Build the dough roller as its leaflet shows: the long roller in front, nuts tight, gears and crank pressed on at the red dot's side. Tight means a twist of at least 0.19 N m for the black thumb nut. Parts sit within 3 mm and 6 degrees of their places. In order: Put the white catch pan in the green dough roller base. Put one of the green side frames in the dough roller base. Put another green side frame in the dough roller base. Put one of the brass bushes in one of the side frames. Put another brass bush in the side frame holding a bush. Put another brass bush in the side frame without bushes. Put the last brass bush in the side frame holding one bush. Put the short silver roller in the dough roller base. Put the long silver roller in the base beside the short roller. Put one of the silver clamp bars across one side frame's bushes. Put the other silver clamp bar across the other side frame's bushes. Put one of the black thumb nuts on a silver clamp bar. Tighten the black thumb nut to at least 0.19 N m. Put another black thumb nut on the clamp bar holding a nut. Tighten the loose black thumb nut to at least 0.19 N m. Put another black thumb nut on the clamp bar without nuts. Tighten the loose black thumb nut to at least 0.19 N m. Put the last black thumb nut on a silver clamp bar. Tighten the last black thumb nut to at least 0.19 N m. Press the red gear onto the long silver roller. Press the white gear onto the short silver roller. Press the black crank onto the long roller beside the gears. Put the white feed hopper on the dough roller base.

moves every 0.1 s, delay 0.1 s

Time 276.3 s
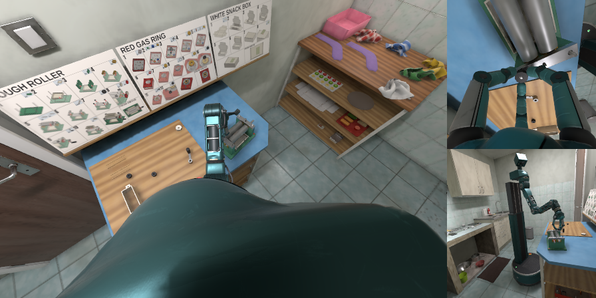C562 R493672368500600500481500402024t500481653i517510652m480511652e492634287

Rt500512493i485492491m515491492
Rt500518489i478487485m523487487
R500500500500503500500t500519489i477487485m521488487
R500499500500521500500t500515492i482489489m516491491
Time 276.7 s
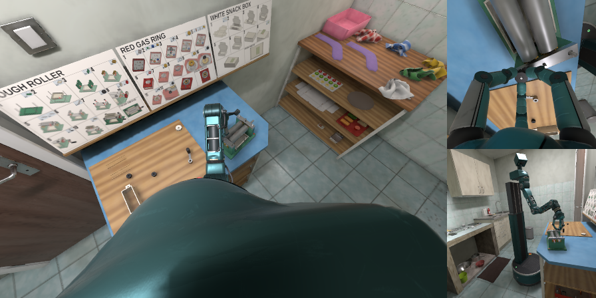C562 R493673367500600500481500402018t500483652i515509651m484509650e492634287

R500499500500542500500
R500499500500553500500t500518491i479488487m519489489
R500499499500556500500t500520489i476486483m521488487
R498499499500556500500t500521488i474484481m524486484
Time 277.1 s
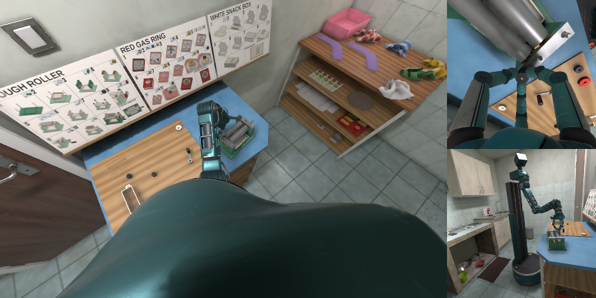C562 R493673367500600500439500421018t500484651i515508651m484509650e489632290

R497499501500556500500i475485482m527484482
R498499502499557499500i476485483
R500500500499554499500m524486483
R499499499499535500500i474484481m523487484
